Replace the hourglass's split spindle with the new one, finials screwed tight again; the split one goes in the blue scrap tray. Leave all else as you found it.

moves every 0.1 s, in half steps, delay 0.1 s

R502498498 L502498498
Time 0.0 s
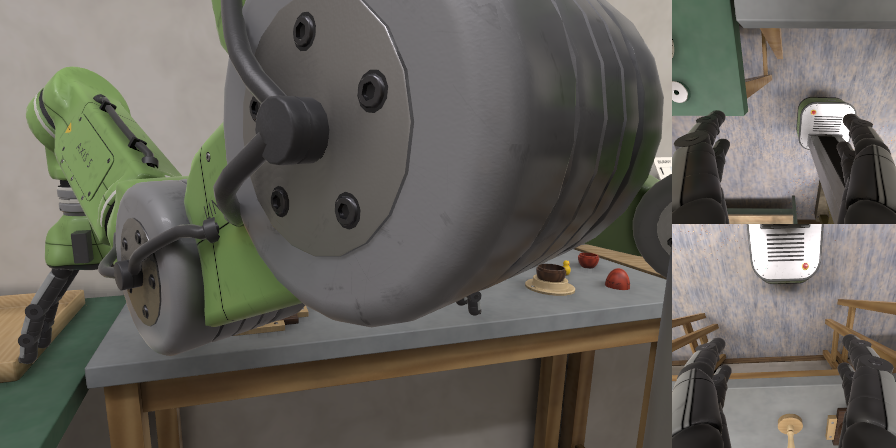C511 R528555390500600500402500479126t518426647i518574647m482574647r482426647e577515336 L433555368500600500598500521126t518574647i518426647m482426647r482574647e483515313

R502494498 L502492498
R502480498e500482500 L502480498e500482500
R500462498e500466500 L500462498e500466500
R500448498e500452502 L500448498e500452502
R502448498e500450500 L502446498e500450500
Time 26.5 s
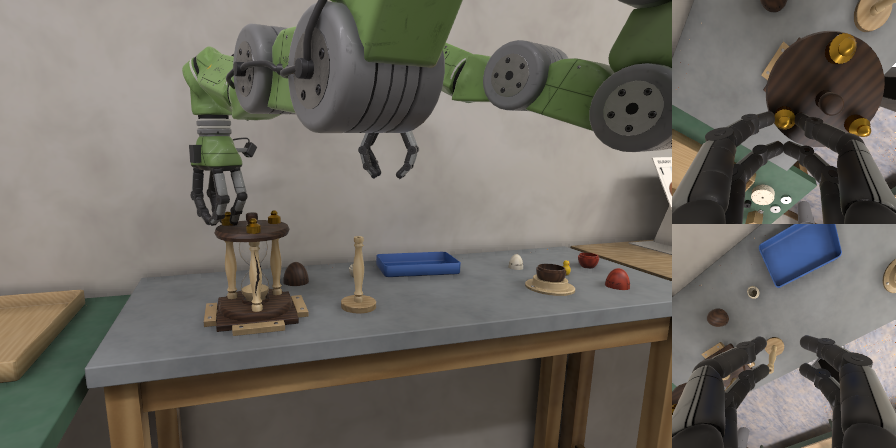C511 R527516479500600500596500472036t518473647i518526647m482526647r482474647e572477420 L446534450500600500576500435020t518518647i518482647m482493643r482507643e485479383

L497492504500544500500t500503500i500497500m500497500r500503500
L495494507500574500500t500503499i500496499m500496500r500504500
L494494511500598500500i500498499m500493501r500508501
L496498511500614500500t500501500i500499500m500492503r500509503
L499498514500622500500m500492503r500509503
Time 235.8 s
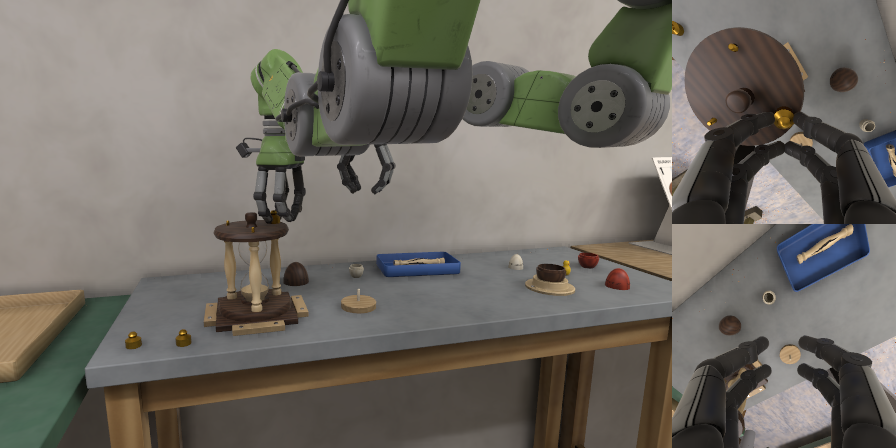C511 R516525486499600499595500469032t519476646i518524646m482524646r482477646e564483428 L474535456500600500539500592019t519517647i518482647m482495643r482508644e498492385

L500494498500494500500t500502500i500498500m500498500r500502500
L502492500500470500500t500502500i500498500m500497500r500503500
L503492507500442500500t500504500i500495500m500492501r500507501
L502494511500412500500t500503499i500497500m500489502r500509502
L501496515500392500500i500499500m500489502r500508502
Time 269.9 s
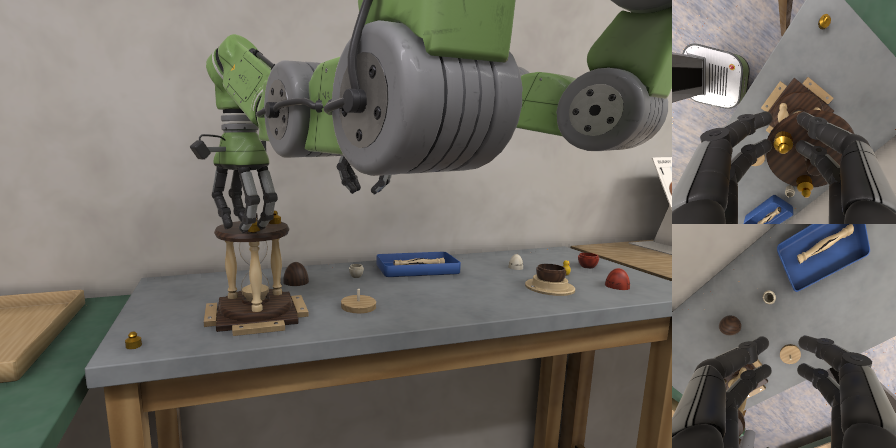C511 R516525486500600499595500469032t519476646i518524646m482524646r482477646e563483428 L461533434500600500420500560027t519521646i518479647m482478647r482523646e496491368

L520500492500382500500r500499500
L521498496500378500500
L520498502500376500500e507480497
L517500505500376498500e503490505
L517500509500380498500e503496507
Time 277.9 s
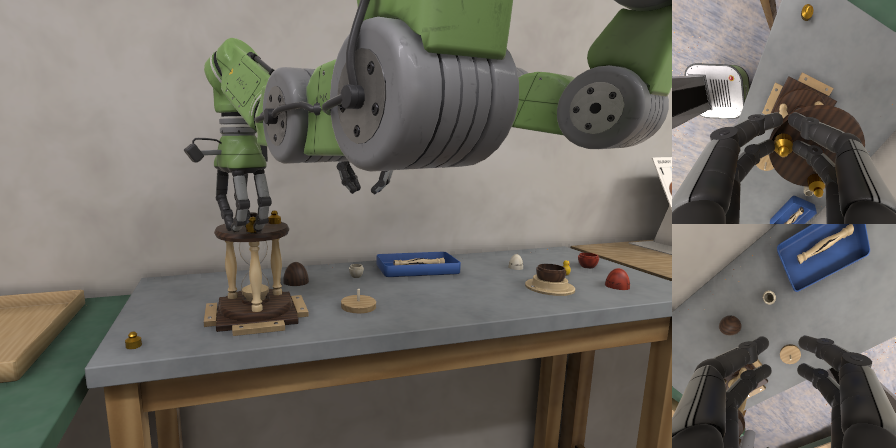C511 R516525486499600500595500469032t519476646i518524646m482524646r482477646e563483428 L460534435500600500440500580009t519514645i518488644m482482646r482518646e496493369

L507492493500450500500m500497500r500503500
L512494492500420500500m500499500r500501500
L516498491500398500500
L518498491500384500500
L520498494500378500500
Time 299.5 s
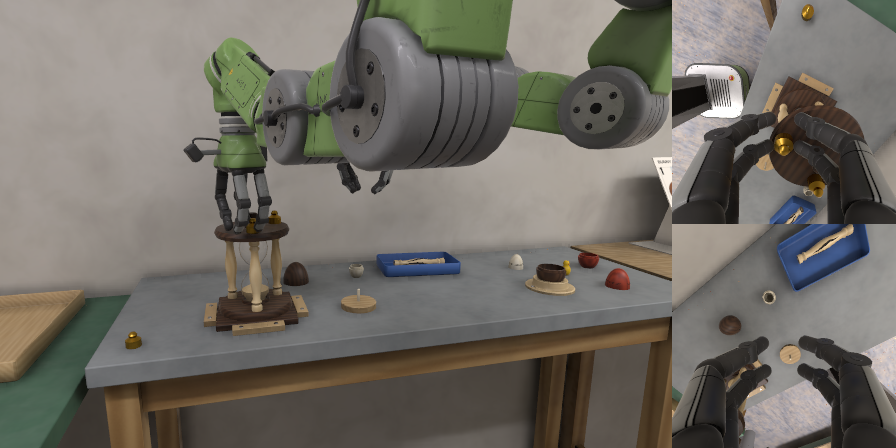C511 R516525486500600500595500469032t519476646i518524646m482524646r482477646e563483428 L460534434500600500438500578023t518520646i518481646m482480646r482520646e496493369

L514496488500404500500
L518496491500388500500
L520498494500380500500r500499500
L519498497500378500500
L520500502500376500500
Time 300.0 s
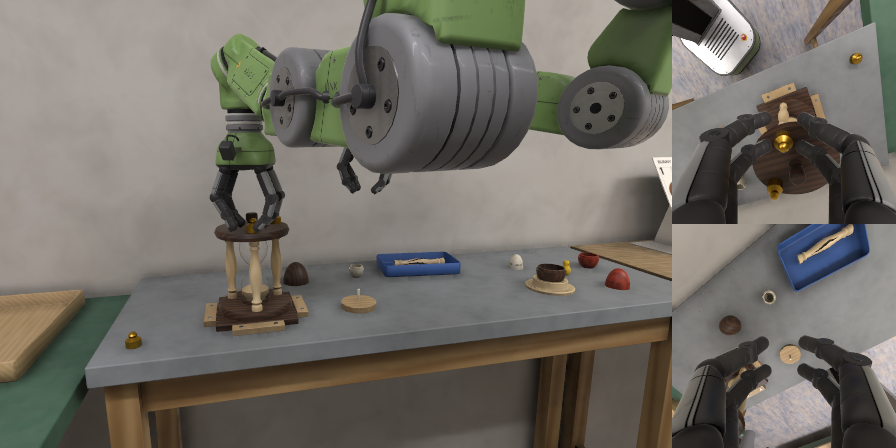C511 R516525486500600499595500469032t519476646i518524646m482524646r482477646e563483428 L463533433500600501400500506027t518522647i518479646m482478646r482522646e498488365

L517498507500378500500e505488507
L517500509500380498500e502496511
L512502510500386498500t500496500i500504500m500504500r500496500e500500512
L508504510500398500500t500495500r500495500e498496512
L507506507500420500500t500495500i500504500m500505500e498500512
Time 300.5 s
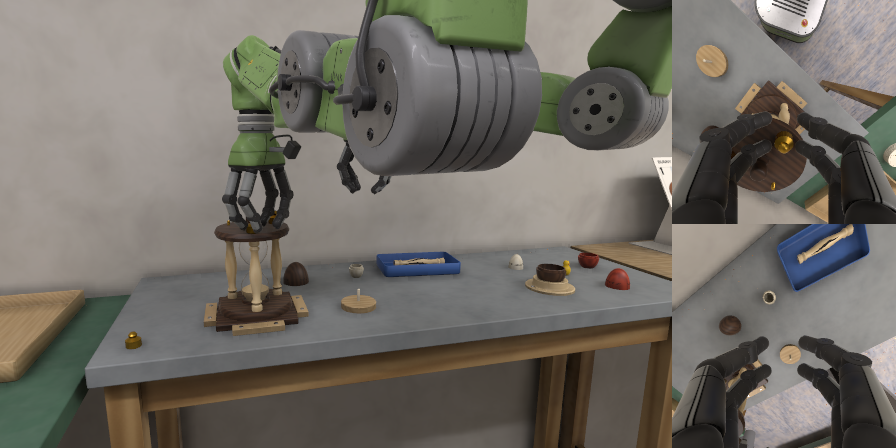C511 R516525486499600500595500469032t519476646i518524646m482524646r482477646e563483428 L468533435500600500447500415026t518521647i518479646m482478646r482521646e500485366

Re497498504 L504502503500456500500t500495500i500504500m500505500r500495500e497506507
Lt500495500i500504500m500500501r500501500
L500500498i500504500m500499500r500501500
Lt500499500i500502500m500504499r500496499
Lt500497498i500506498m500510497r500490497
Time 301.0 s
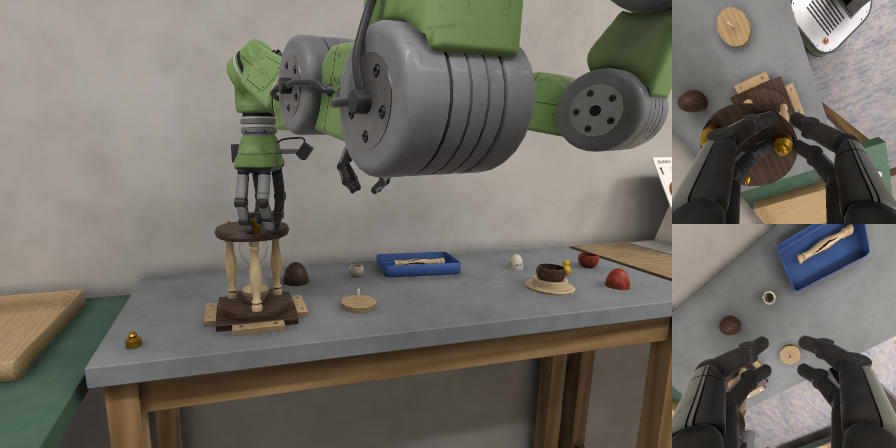C511 R516525486499600500595500469032t519476646i518524646m482524646r482477646e563483428 L468534436500600500481500402012t518513647i518485646m482481647r482519647e500485367

Lt500494497i500510496m500515495r500485495
L501498496502510500500t500493496i500511495m500516494r500484494
L500498492502538500500m500515494r500485494
L498498487500568500500t500498499i500503498
L495498485500594500500t500503502i500496502m500507498r500492498
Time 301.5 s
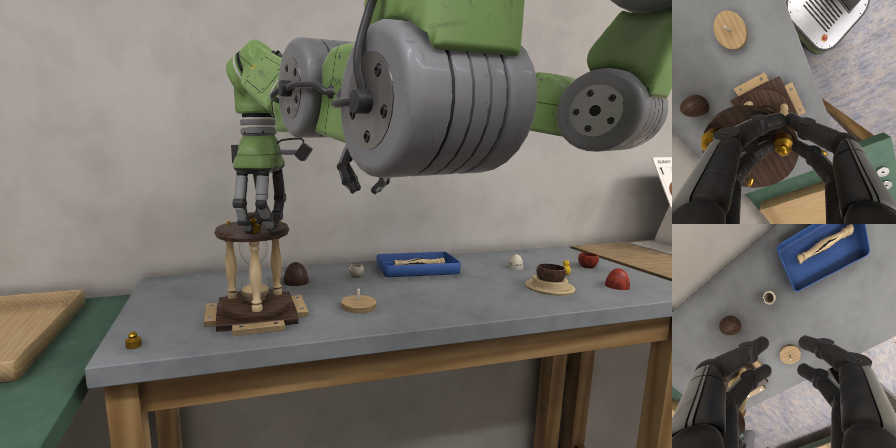C511 R516525486500600499595500469032t519476646i518524646m482524646r482477646e563483428 L468535436500600500470500405000t518507643i518494643m482483647r482517647e500486366

L490498486500612500500t500505502i500493502m500505498r500495498
L486498487500620500500t500503501i500495502m500506498r500493498
L484498489500624500500t500498499i500502499m500512496r500488496
L483498493500624502500t500494498i500508497m500515494r500485494
L484498497500624502500r500485494
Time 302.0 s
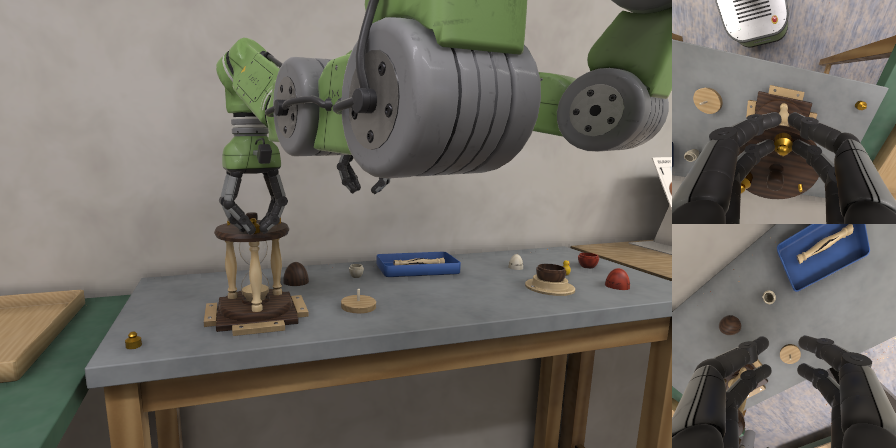C511 R516525486499600500595500469032t519476646i518524646m482524646r482477646e563483428 L465535433501600500404501470005t518511645i518490644m482482647r482517647e499491366

L484498501500620500500t500497499e488504510
L485498503500614500500t500500499i500501500m500512496r500487496e488494510
L489498506500602500500t500505502i500493503m500505499r500495499
L493498505502580502500
L498498502502542502500t500507502i500491502m500502499r500498499
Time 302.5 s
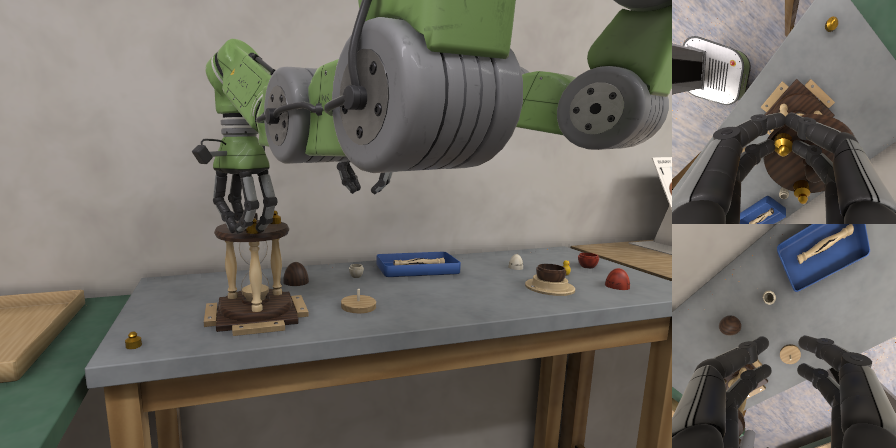C511 R516525486500600500595500469032t519476646i518524646m482524646r482477646e563483428 L461535434501600500426501567000t518509644i518493643m482483647r482517647e496493368

L500498498500514500500t500509501i500490501m500498499r500502499
L500496498t500509501i500490501m500496499r500504499
L503494496500488500500m500496500r500504500
L505492493502462500500
L510492490500432500500
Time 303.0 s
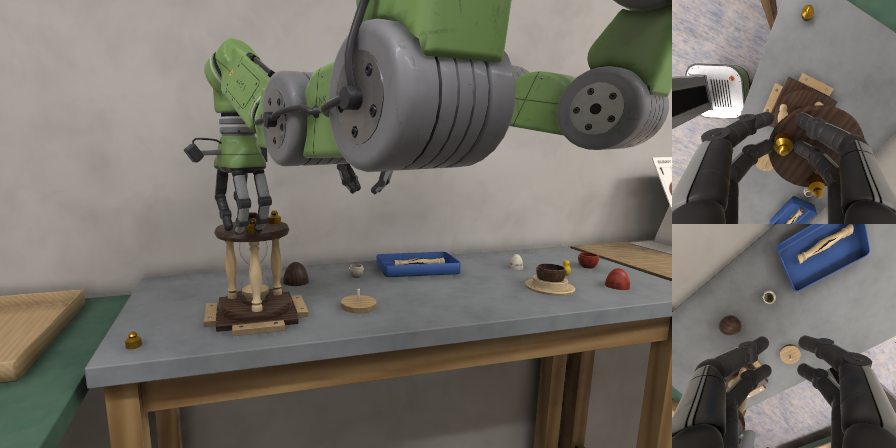C511 R516525486500600500595500469032t519476646i518524646m482524646r482477646e563483428 L460534435500600500438500578025t518520646i518480646m482479646r482521646e496493369

L514494490500406500500t500501500
L518498491500388500500
L520500494500380500500
L521500498500376500500
L520498502500376500500
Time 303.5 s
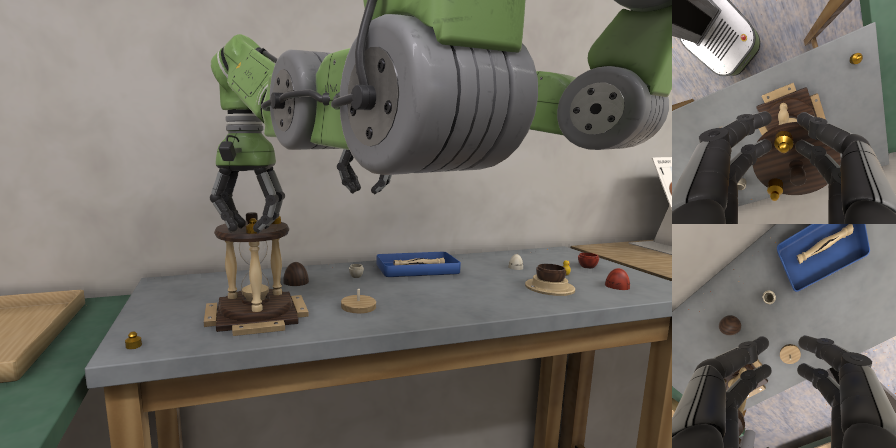C511 R516525486500600499595500469032t519476646i518524646m482524646r482477646e563482428 L463533433500600500400500506028t518522646i518478646m482478647r482522647e498488366

L517498505500378498500e503484505
L515500509500380498500e500496510
L512504510500386500500t500496500i500504500m500505500r500495500e500498512
L510504512500398500500t500495500i500509500e500496512
L506504509500420500500i500504500m500505500r500495500e498502512
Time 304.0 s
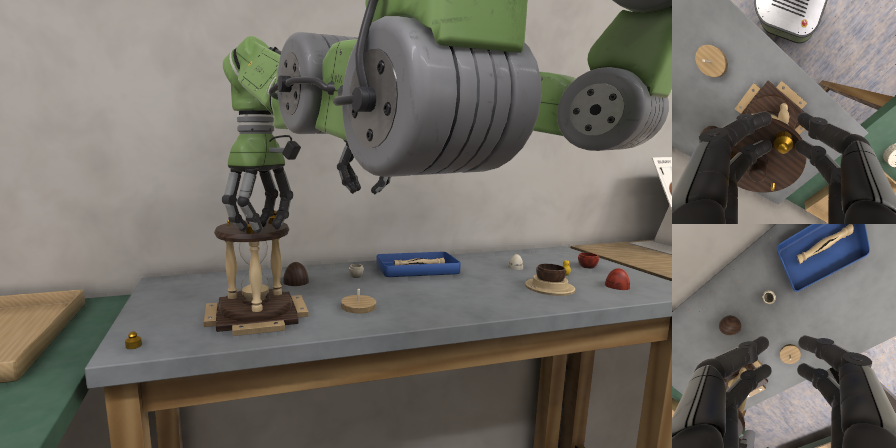C511 R516525486500600500595500469032t519476646i518524646m482524646r482477646e563483428 L467534435500600500447500415027t518521646i518479646m482478647r482522647e500485366

Re497500504 L504502503500456500500t500495500i500504500m500505500r500494500e497508507
Lt500495500i500504500m500501500r500499500
Lt500499499i500503499m500504498r500496498
Lt500497498i500507497m500509496r500491496
Lt500495497i500510495m500514494r500486494
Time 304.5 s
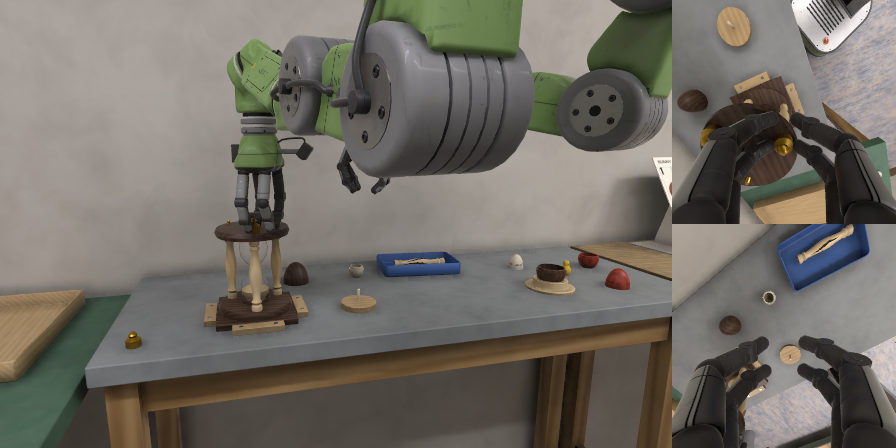C511 R516525486500600500595500469032t519476646i518524646m482524646r482477646e563482428 L468534436500600500481500402011t518514646i518486646m482481647r482518647e500486367

Lt500493497i500510495m500516494r500485494
Li500507498m500515495
Lt500498499
Lt500501500i500499501m500512496r500489496
Lt500505502i500493503m500505499r500495499
hold
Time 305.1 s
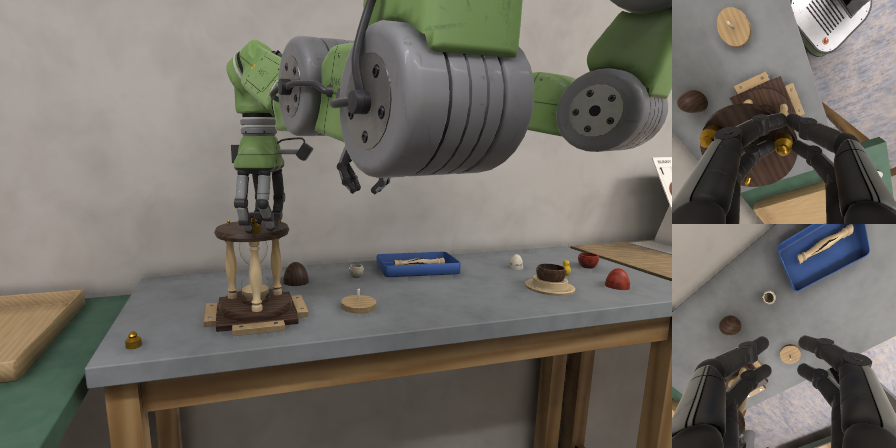C511 R516525486500600499595500469032t519476646i518524646m482524646r482477646e563482428 L468535436500600500481500402000t518509643i518495642m482482646r482517646e500486367

Lt500500501i500499500m500511496r500489496
Lt500495498i500507497m500516494r500485494
hold
L500498498500504500500
L501498494500522500500i500502499
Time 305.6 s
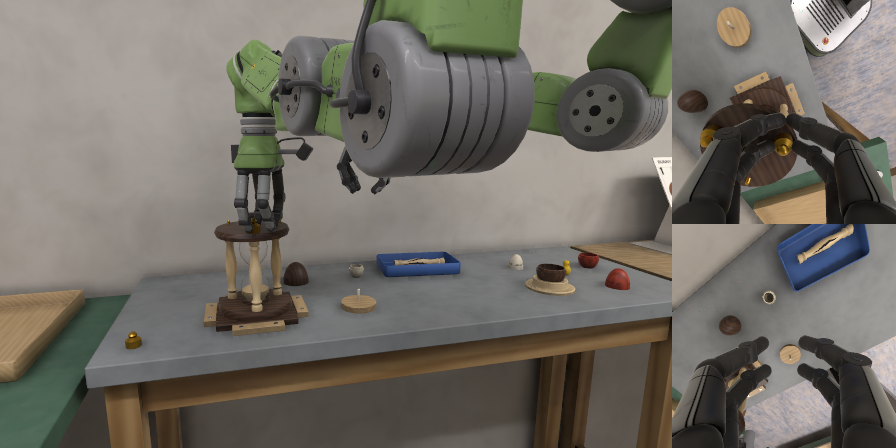C511 R516525486500600499595500469032t519476646i518524646m482524646r482477646e563482428 L468535436500600500481500402000t518509644i518495642m482482646r482517646e500486367

L500498492502544500500t500502501i500498501m500511497r500490497
L498500487502568500500t500505502i500493503m500505499r500495499
L495498485500586500500
L490500486500596500500t500501500i500499500m500510496r500490496
L488500488500602500500t500495498i500507497m500515494r500485494
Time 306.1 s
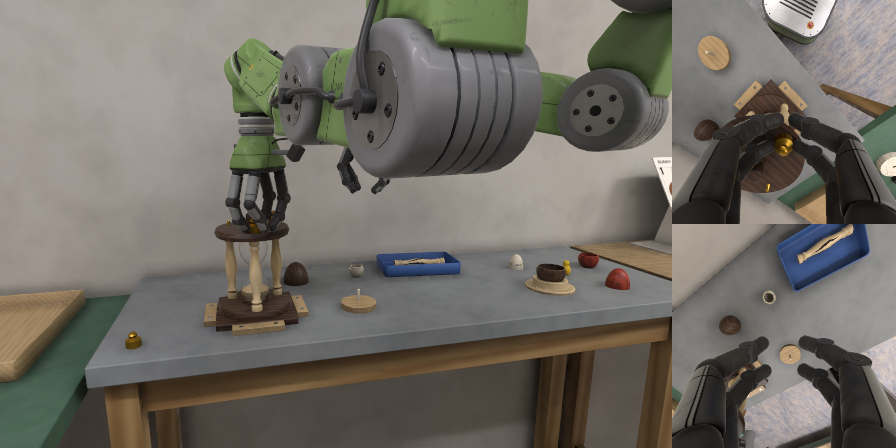C511 R516525486499600500595500469032t519476646i518524646m482524646r482477646e563482428 L467534435500600501440500420006t518513645i518491645m482482647r482518647e500488366

L488500490500602500500
L487498493500600502500
L487498495500594502500
L488498498500588500500t500501501i500498501m500510497r500490497
L490498500500580500500t500505502i500493503m500505499r500495499e490500508
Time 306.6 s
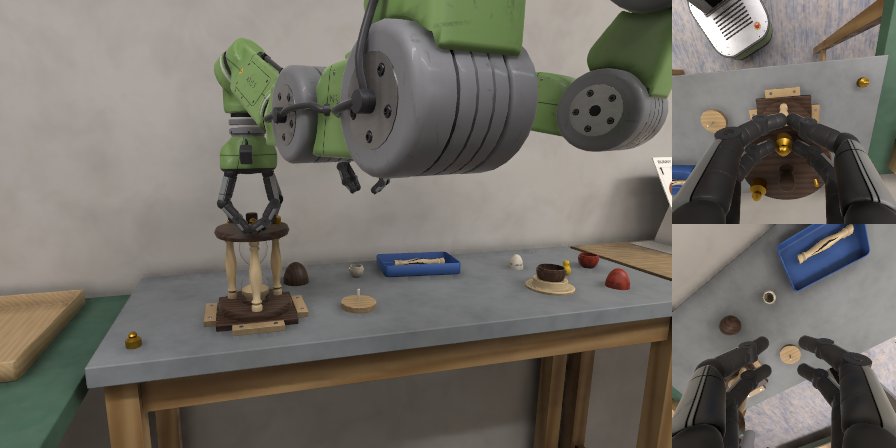C511 R516525486500600500595500469032t519476646i518524646m482524646r482477646e563482428 L464535433500600500400500496000t518509644i518495642m482483646r482517646e498493366

L492498500500572500500t500503501i500495502m500507498r500493498e493496507
L494498501500562502500t500499499i500502499m500513495r500488495
L494500501500552502500t500495498i500507497m500515494r500485494
L496500501500544500500e494500509
L498498502500534500500i500503498
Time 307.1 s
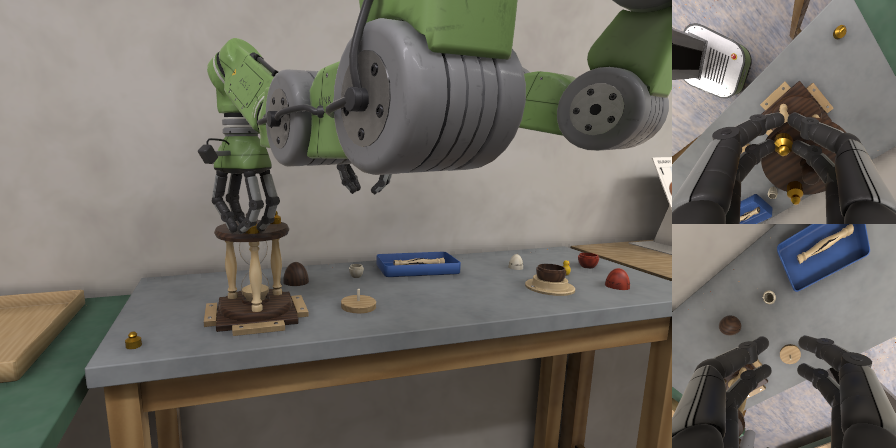C511 R516525486500600500595500469032t519476646i518524646m482524646r482477646e564482428 L461535434500600500416500554000t518510644i518494643m482483646r482517646e497493368

L500498500502520500500
L500498498t500505502i500493503m500505499r500495499
Li500493503
Lt500503501i500496502m500507498r500493498
Lt500497499i500504498m500513495r500487495
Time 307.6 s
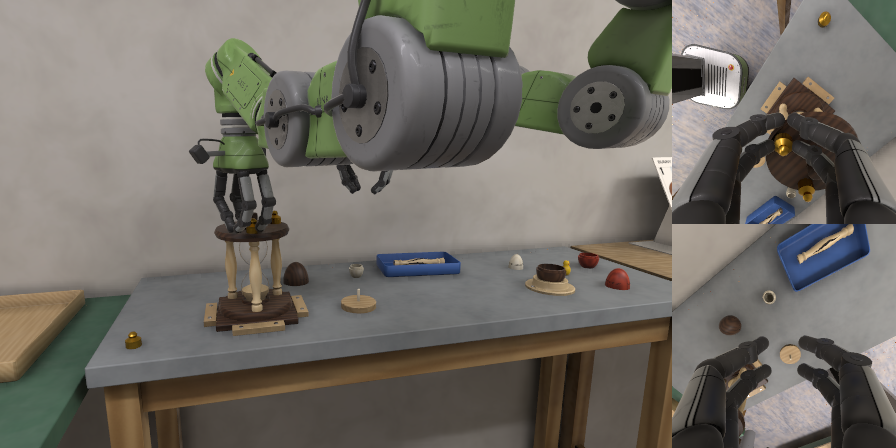C511 R516525486500600500595500469032t519476646i518524646m482524646r482477646e564482428 L461535434500600501426500567005t518512645i518491644m482482647r482518647e496493368

Lt500494497i500508496m500515494r500485494
Lt500495498
hold
Lt500499500
Lt500505502i500493503m500505499r500495499
hold
Lt500503501i500496502m500508498r500492498
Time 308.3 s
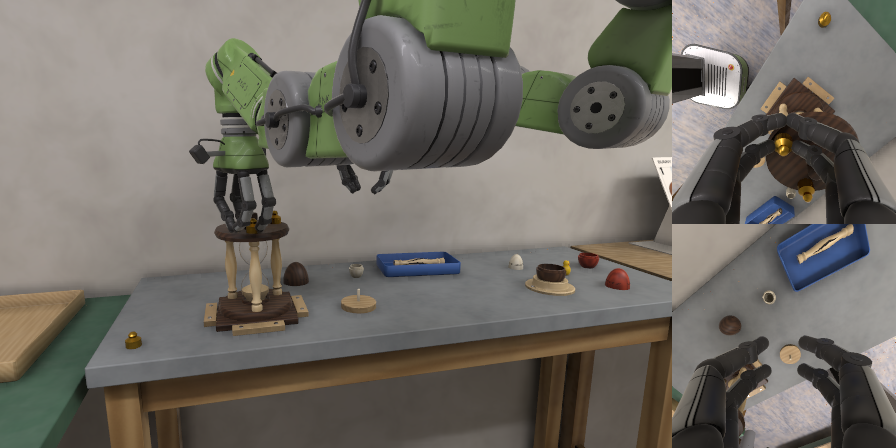C511 R516525486500600500595500469032t519476646i518524646m482524646r482477646e564482428 L461535434500600501425500567000t518510644i518495642m482483646r482517646e496494368

Lt500497499i500505498m500513495r500487495
Lt500494498i500508497m500515494r500485494
Lt500495498
hold
L502498498500502500500t500501500i500499500m500511496r500489496
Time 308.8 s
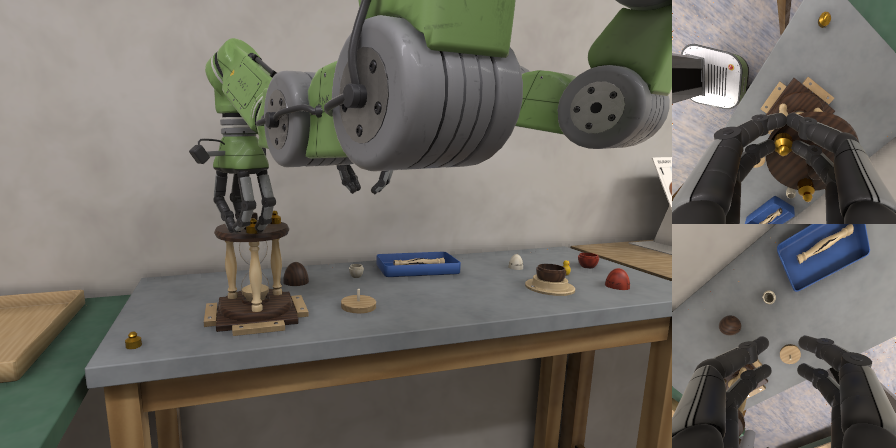C511 R516525486500600500595500469032t519476646i518524646m482524646r482477646e564482428 L461535434500600501425500567000t518509644i518495642m482483646r482517646e496494368

L500498498500510500500t500505502i500493503m500505499r500495499
L498498500500522500500
L498500500500528500500t500501501i500498501m500509497r500490497
L500500500500526500500t500495498i500507497m500515494r500485494
L500500500500516500500i500508496
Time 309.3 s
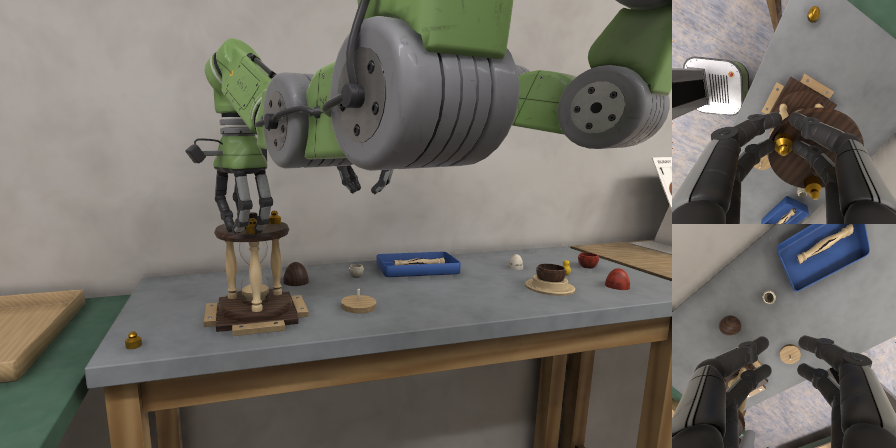C511 R516525486499600500595500469032t519476646i518524646m482524646r482477646e564482428 L460535434500600500436500577006t518512645i518490645m482482647r482518647e496494369

Li500506497
hold
Lt500501500i500499501m500512496r500488496
Lt500505502i500493503m500505499r500495499
hold
Lt500501500i500498500m500510496r500490496
Lt500495498i500507497m500515494r500485494
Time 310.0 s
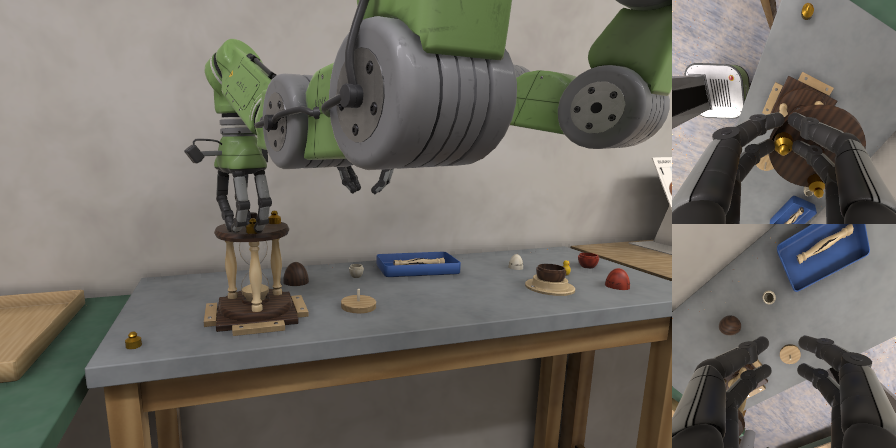C511 R516525486499600500595500469032t519476646i518524646m482524646r482477646e564482428 L460535435500600500440500580006t518513645i518491644m482482647r482518647e495494369

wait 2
Li500502499
hold
Lt500502500i500497500m500510496r500490496
Lt500509502i500489503m500501499r500499499
Lt500514503i500482504m500495500r500505500
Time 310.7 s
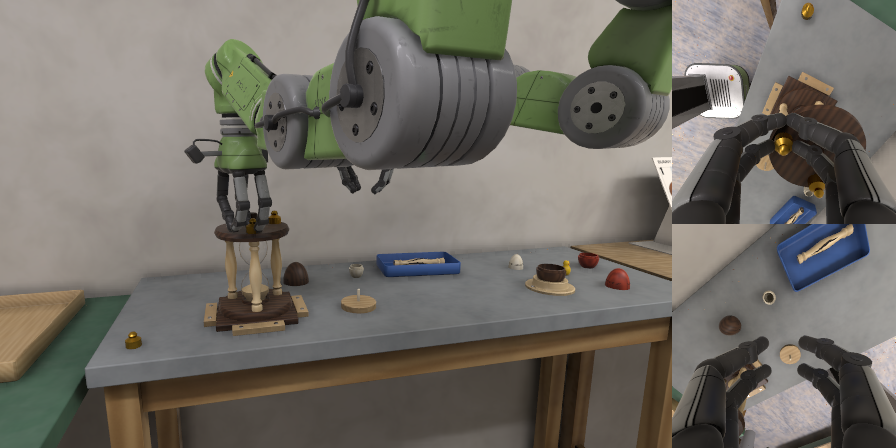C511 R516525486499600500595500469032t519476646i518524646m482524646r482477646e564482428 L460535435500600500440500580000t518510644i518494642m482482646r482517646e496494369

Lm500494500r500507500
Lt500507501i500489502m500494500r500507500
L501496496r500504500
L503484496m500499500r500501500
L502470498
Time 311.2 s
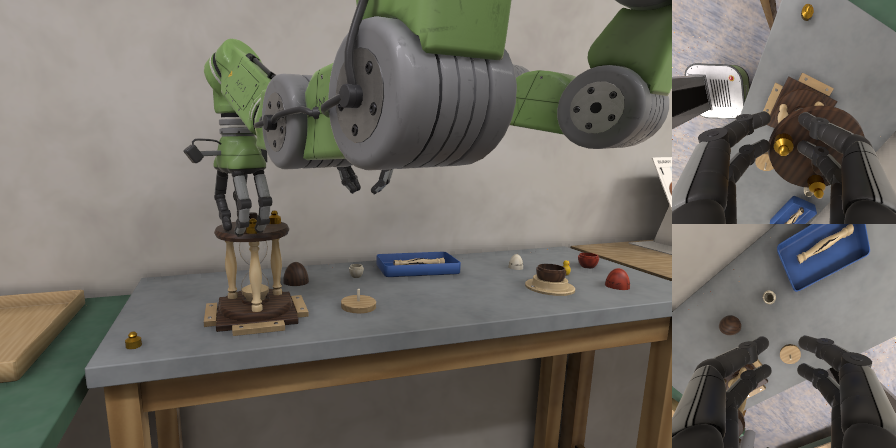C511 R516525486500600500595500469032t519476646i518524646m482524646r482477646e564482428 L460534434500600500440500580031t518523646i518477647m482476646r482525646e495494369

L500458498500498500500
L494456497500496500500t500503500i500497500m500498500r500502500
L479468494500488500500t500504500i500496500m500496500r500503500
L461484491500478500500
L441494487500466500500t500502500
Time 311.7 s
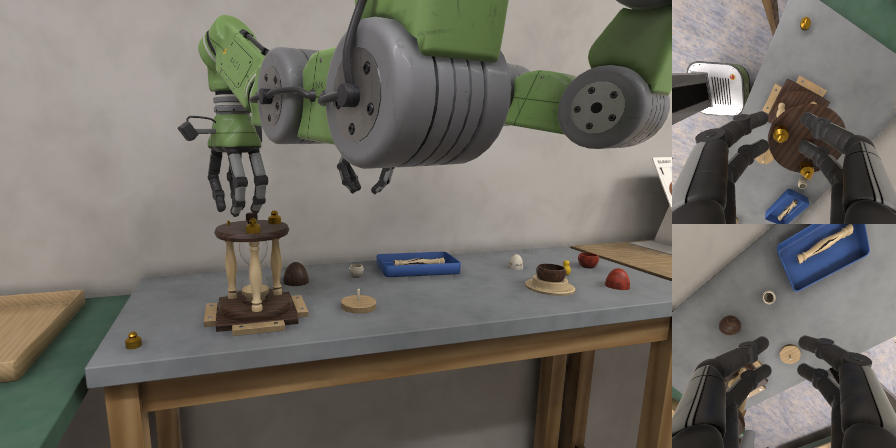C511 R516525486499600500595500469032t519476646i518524646m482524646r482477646e564482428 L457526434500600500435500576037t518526646i518474647m482474646r482526646e494488370

L426498482500458500500
L417500476500454500500
L412498471500452502500
L413498467502450502500
L415502464502448502500
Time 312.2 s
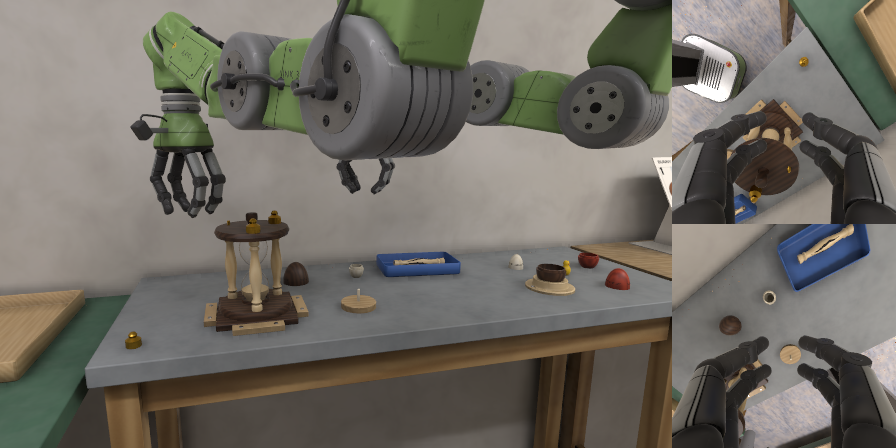C511 R516525486499600500595500469032t519476646i518524646m482524646r482477646e564482428 L437526429501600500411501546039t518528646i518472647m482472646r482527646e484484371

L422514463500446502500
L427528464500442502500
L444550471502440500500
L461568480502440502500
L478580488500442502500
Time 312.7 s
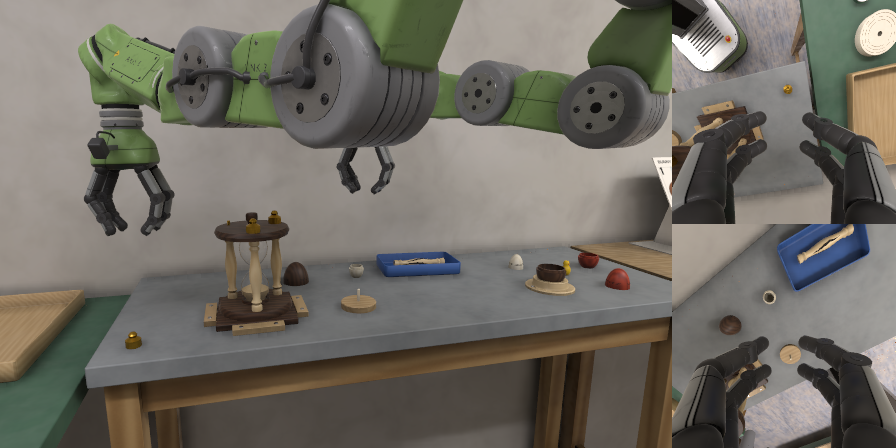C511 R516525486500600500595500469032t519476646i518524646m482524646r482477646e564482428 L418534421501600500400501496039t518528646i518472647m482472646r482527646e474483369

Re497502504 L489586494500446502500e496516497
L497590495502446502500
L499590496502448502500
L501584496500452502500
L498570498500460502500
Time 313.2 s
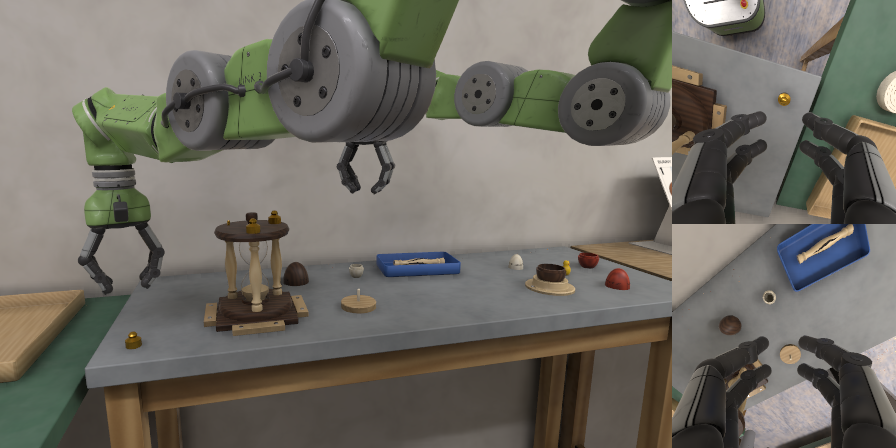C511 R516525486499600500595500469032t519476646i518524646m482524646r482477646e564483428 L415556420501600500414501450039t518528646i518472647m482472646r482527646e472489368

L500552498502470502500
L501534496502480502500
L503516496502490500500
hold
hold
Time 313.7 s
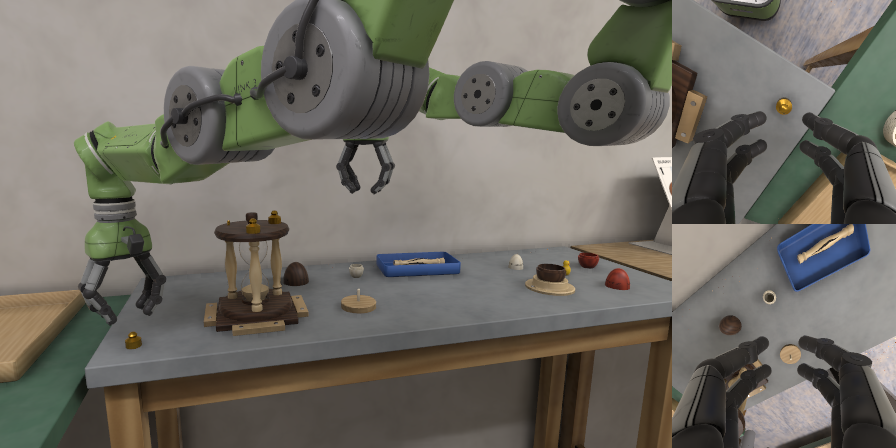C511 R516525486500600500595500469032t519476646i518524646m482524646r482477646e564483428 L414566419501600500426501433039t518528646i518472647m482472646r482527646e472492368

hold
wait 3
L504498499
hold
L504498501
hold
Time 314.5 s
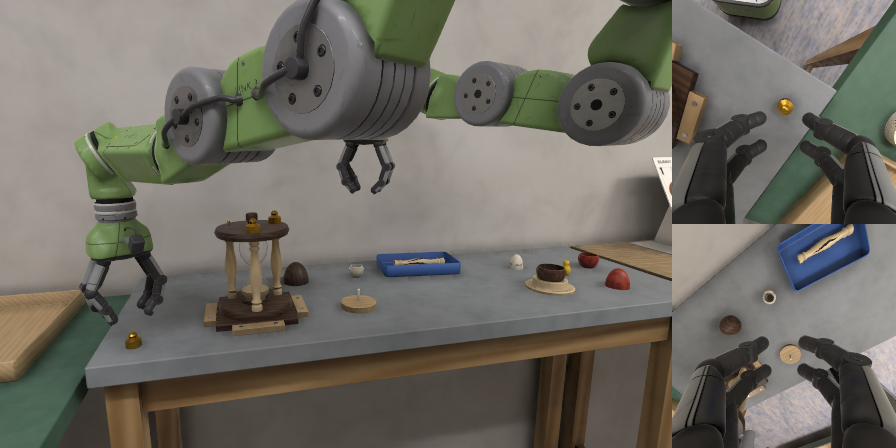C511 R516525486500600500595500469032t519476646i518524646m482524646r482477646e564483428 L414566419500600500425501433039t518528646i518472647m482472646r482527646e472493368

hold
L503512496t500498500i500502500m500502500r500498500
L503524496i500503500m500503500r500497500
L503538496t500494499i500509498m500508498r500492498
L500542498500500502500t500500501i500501500m500500501r500500501
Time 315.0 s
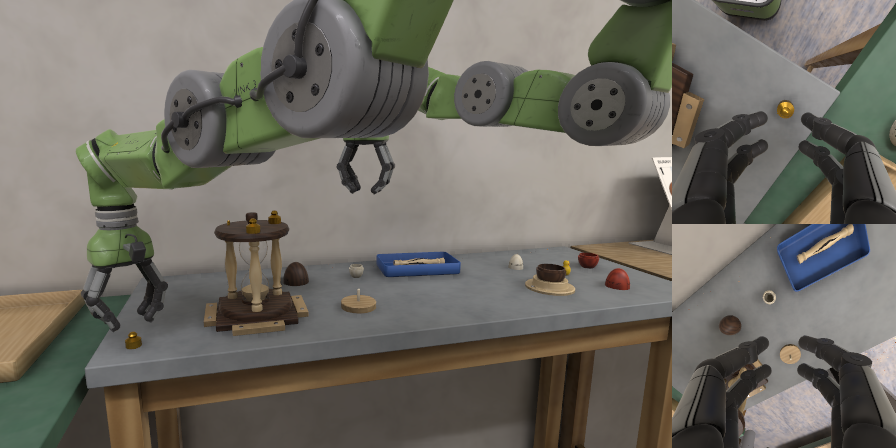C511 R516525486500600500595500469032t519476646i518524646m482524646r482477646e564483428 L414570419501600500425501433036t518526646i518474647m482474646r482525646e471493369

L500538498t500496499i500505499m500505499r500495499
L502526500t500499500i500500501m500500501r500500501
L502512498t500493500i500506501m500507500r500494500
Lt500490501i500509501m500510501r500491501
L502498498t500497500i500505499m500505499r500495499
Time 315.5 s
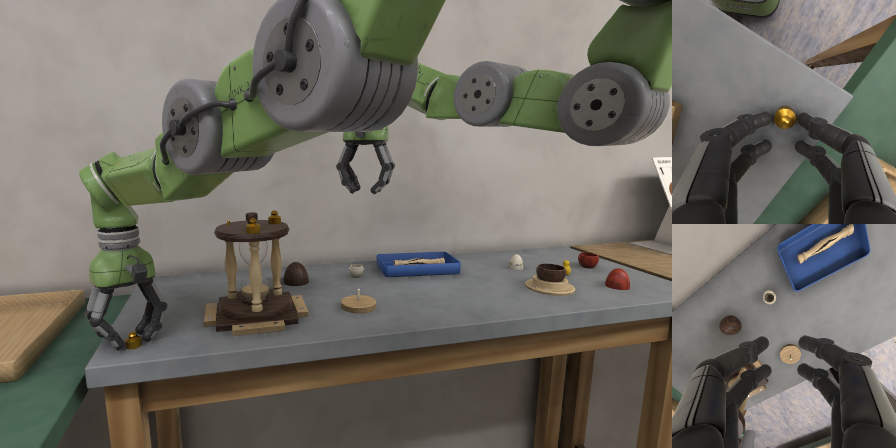C511 R516525486500600500595500469032t519476646i518524646m482524646r482477646e564483428 L414578419500600500425500434024t518520646i518480647m482479646r482520646e470495370

Lt500494498i500510497m500509497r500490497
Lt500492496i500514494m500511495r500488495
Lt500491496r500490496
Lt500489496i500515495m500508497r500492497
hold
